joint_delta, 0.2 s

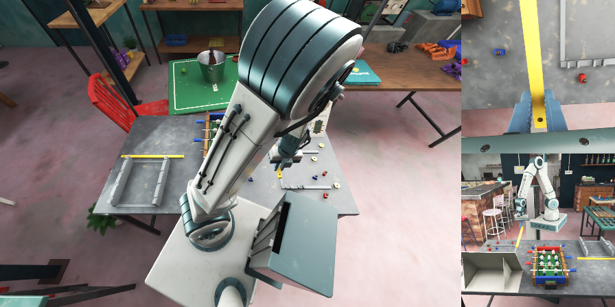R joints 138 18 22 135 -14 29 -38, -102 -305 203, -1 0 -100, -91 -41 1, 15. Torso joints 593. Base. Head -67 56. Camera -49 85 812, 22 -52 -83, -92 -39 0

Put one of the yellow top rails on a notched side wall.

R407499518479507524601492 E500500
